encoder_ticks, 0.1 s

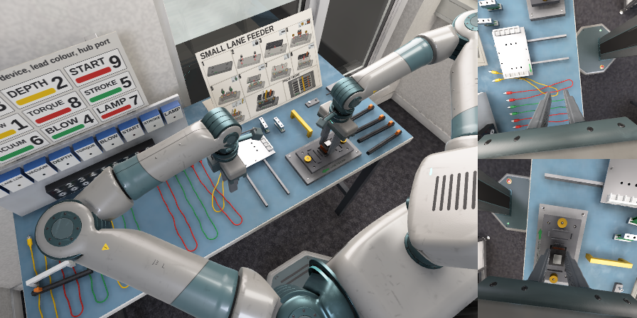R joints 111 45 -116 133 -86 73 -6, 448 -209 934, 0 0 -100, 100 -1 0, 36. L joints 107 44 -90 129 106 -91 -4, 449 179 1039, 0 0 -100, -100 0 0, 32. Torso joints 673. Base. Camera 96 315 1775, 47 -23 -85, -50 -87 -4
3314,2564,732,3558,1074,2878,1977,36,3260,2547,1024,3520,3257,1011,2002,32,673,0,0,2048

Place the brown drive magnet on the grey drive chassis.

3305,2562,729,3559,1061,2873,1983,26,3260,2547,1024,3520,3257,1011,2002,32,673,0,0,2048
